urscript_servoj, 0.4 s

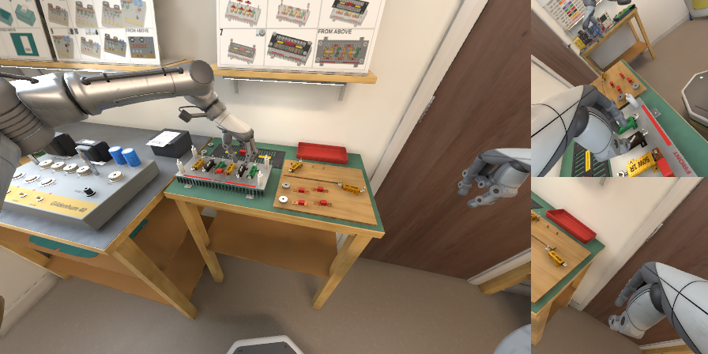R joints 142 138 -113 130 -99 88 -144, 366 -474 138, 0 0 -100, 95 -31 0, 8, tips 16 33 134, 16 68 136, 7 47 80, -11 43 71. L joints 96 49 -76 93 131 -65 -51, 612 33 91, 0 0 -100, 31 95 0, 20, tips 16 -33 134, 25 -68 135, 7 -68 136, -11 -43 71. Torso joints 564. Base. Head -5 41. Camera 138 -9 421, 76 -6 -65, -8 -100 0
servoj([2.4697, 2.4030, -1.9755, 2.2621, -1.7229, 1.5289, -2.5211]) # right
rq_move(234) # right
set_thumb([0.016, 0.033, 0.134]) # right
set_index([0.016, 0.068, 0.136]) # right
set_middle([0.007, 0.047, 0.080]) # right
set_ring([-0.011, 0.043, 0.071]) # right
servoj([1.6668, 0.8576, -1.3346, 1.6204, 2.2911, -1.1362, -0.8850]) # left
rq_move(207) # left
set_thumb([0.016, -0.033, 0.134]) # left
set_index([0.025, -0.068, 0.135]) # left
set_middle([0.007, -0.068, 0.136]) # left
set_ring([-0.011, -0.043, 0.071]) # left
set_torso([0.564])
set_base([0.000, 0.000, 0.0000])
set_head([-0.0823, 0.7078])

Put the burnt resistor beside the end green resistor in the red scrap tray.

rq_move(235) # right
set_thumb([0.015, 0.033, 0.134]) # right
servoj([1.6278, 0.8439, -1.3419, 1.6192, 2.2605, -1.1137, -0.8997]) # left
rq_move(209) # left
set_thumb([0.015, -0.033, 0.134]) # left
set_index([0.025, -0.067, 0.135]) # left
set_middle([0.007, -0.067, 0.136]) # left
set_base([0.000, 0.000, 0.0002])
